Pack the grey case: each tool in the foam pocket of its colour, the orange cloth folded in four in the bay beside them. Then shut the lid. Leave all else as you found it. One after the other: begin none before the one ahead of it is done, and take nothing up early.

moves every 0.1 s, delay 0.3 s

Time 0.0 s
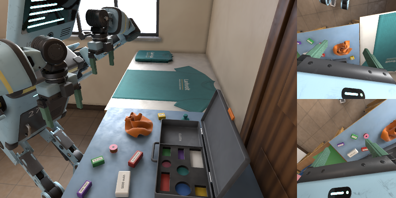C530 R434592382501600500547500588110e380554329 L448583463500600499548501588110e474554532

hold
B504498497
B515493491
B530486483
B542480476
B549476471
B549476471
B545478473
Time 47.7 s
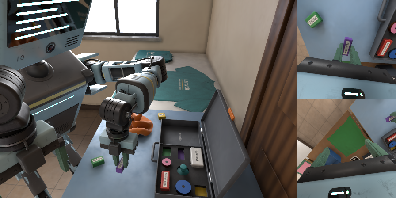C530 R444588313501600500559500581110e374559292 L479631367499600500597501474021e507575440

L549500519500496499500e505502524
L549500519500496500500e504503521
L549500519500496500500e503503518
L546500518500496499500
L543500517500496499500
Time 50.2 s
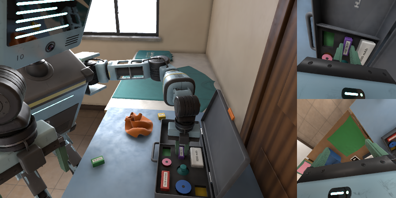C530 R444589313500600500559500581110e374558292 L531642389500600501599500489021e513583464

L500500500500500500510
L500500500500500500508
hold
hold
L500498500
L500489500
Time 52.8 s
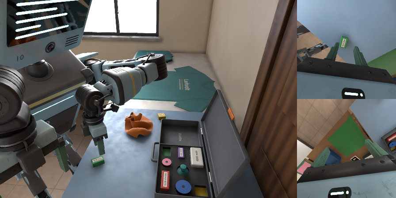C530 R444588313501600500559500581110e374558293 L452631384501600500548500412046e507573441

hold
hold
L499511500
L498522500
L497528501
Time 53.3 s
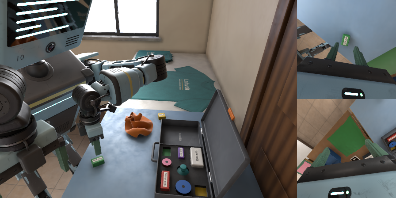C530 R444588313500600500559500581110e374558293 L451630384500600500546500411046e506573439

L497528501e500514495
L498525500e499511495
L499519500
L500511500
hold
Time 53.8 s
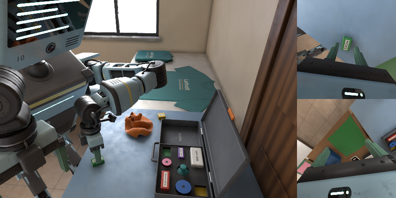C530 R444589313500600500559500581110e374558293 L450643385500600500546500411046e506579438

hold
L500499500500500500460
L500500500500500500460
L500500500500500500462
hold
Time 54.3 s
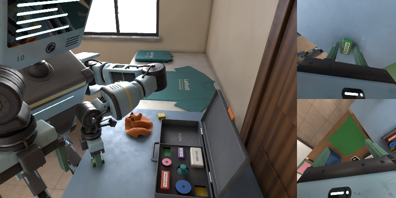C530 R444588313501600500559500581110e374558293 L449647384500600500546500411045e506582437

L500499500
L501490500
L505480500500498500500
L518476502500492500500
L532477503500487500500
L541479504500484500500
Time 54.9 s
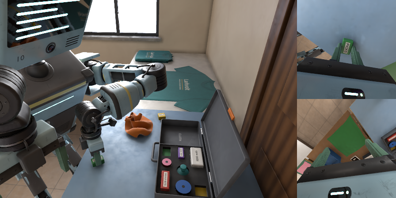C530 R444588313500600500559500581110e374558293 L450645385500600500546500411029e507581437

L543482505500482500500
L543485505500482499500e505493529
L543490504500482499500e503493525
L543494504501482500500
L543497505500482500500
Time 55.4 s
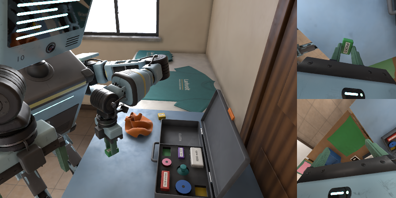C530 R444588313501600500559500581110e374558293 L466633386499600500566500425029e510576451

L543500505500483499500
L543500505500483499500
L542500504500482500500
L543500504500482500500
L541500504500483499500e500499508
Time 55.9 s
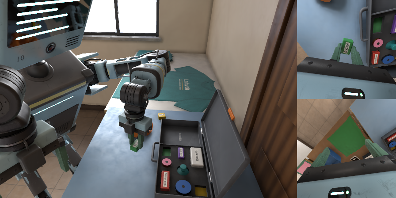C530 R444588313501600500559500581110e374558293 L490630388500600500587500451029e512576463

L538500504500485499500
L529500503500488499500
L520500502500492500500
L510500501500496500500
hold
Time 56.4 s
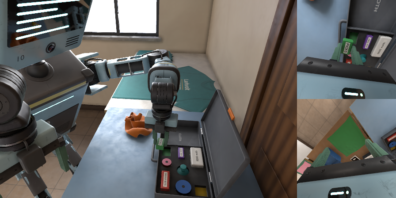C530 R444588313501600500559500581110e374558293 L513630390500600500598500481029e512577468

hold
hold
hold
hold
L498508501
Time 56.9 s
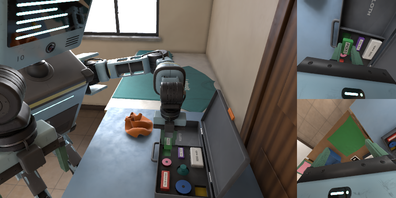C530 R444588313501600500559500581110e374558293 L518630391500600500599500488029e512577469

L497517503
L498519503500499500500
L499516502
L499513501
L499511500
L500509500
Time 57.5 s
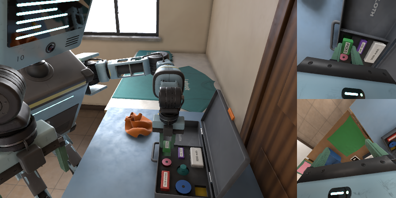C530 R444588313501600500559500581110e374558293 L517635392500600500599500489029e513580470

L500508500e500499500
L500505500e500500499
hold
hold
hold
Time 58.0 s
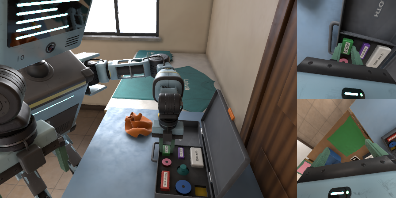C530 R444588313501600500559500581110e374558293 L517641392500600500599500489029e513582470

L500500500500500500510
L500500500500500500503
L500496500
L500488500
L501478501
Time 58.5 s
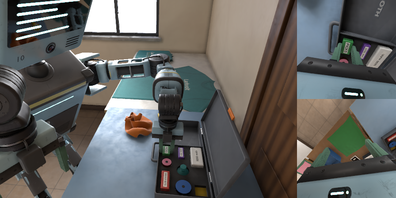C530 R444588313501600500559500581110e374558293 L517642392500600500599500489035e513582470

L503471503
L504473505e498487504
L505480506e498488504
L504488505
L502495503
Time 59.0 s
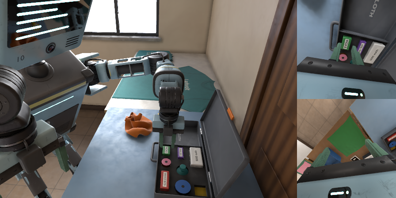C530 R444588313501600500559500581110e374558293 L518633392500600500599500489032e513579470

hold
hold
B500500501
B499500506
B498501517
B497501530
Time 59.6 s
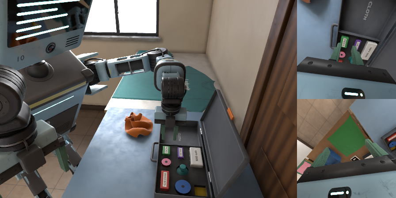C530 R444588313500600500559500581110e374558293 L519627395500600500599500489032e512576472

B497502542
B496502552
B495502560
B494502567
B494503573
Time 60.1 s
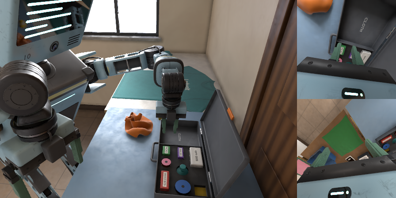C530 R453588320501600500552500585110e385558294 L521627407500600500600500497032e508576484

B494503576
B494503577
B493503576
B493503572
R499500500500500500500 B494502567
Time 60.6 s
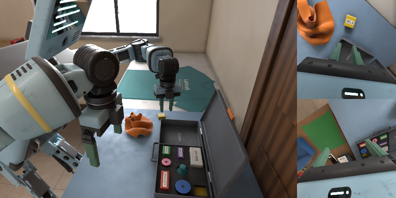C530 R477588346500600500528500596110e418558303 L520627447500600500597500523032e488576518

B495502560
B496502552
B497502541
B498501530
B499500518
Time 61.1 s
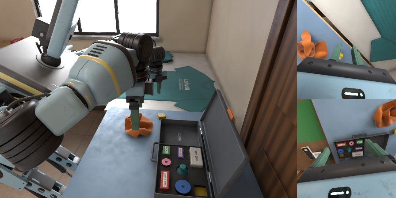C530 R493588377500600500502500600110e447558321 L508627487500600500588500548032e458576547

hold
hold
hold
hold
R502506510500500499460 L499500507500497500500
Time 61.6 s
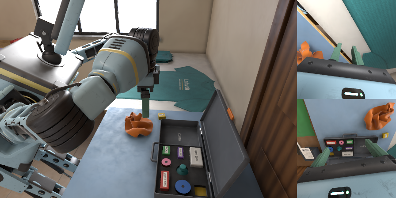C530 R497588390500600500492500600110e457558329 L501627501500600500583500556032e446576555

R505513521500499499460 L499500515500494500500
R509520533500499498460 L498500524500492500500
R511524541501499497463 L497500530500490500500
R511527546501498497500e518504531 L497500531500488500500
R511528547501498497500e517504534 L497500529500488500500
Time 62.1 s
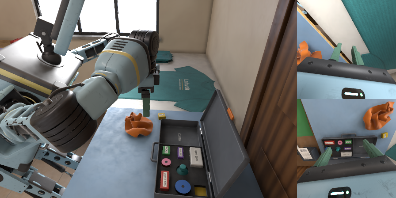C530 R498590392501600500492500600096e459559332 L501627502500600500581500558032e445576557

R512528547501499496500 L498500523500491500500
R512529547501499496500 L498500516500494500500
R512528548501498496500 L499500508
R512528547501498496500 L500500502
R512528547501498497500
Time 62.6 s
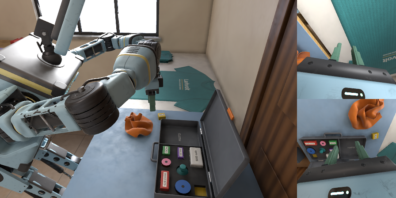C530 R505606418507600501489500599052e469562349 L500627519500600500567500574032e437578564

R512528547501499497500
R512527546501499496500e504511544
R511525543501498496500
R509520534
R506514523501499498500 L500500500
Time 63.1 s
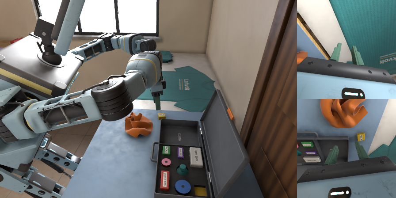C530 R512621443512599502486500599052e475569372 L500627520500600500566500576032e436578565

R504506511
R501502503500500499500
hold
hold
R504509500
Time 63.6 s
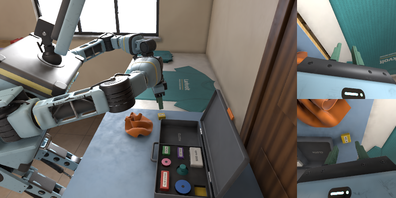C530 R516630459517599503484500599052e476574387 L500627521500600500566500576032e436578565

R507520500500501500500
R508528500500502500500
R507529501
R504526500
R501520500
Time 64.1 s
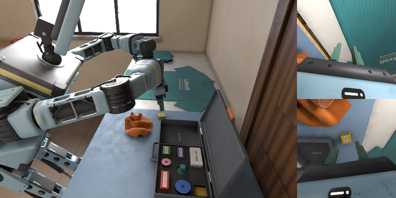C530 R517634459517598502485500599052e476577388 L500627521500600500566500576032e436578565

R500511500
hold
hold
R500500500500500500460
R500500500500500500460
